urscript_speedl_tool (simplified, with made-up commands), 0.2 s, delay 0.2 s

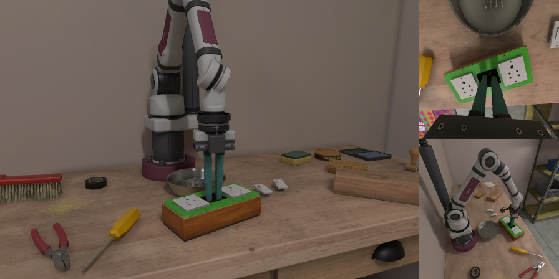R 8 245 615, 0 100 0, 98 0 18, 9. Camera 1185, 0 20 98, 100 0 0

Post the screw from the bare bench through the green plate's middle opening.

speedl(in_tool([0.001, 0.001, -0.191, -0.01, -0.01, 0.00]), a=5)
rq_move(76)
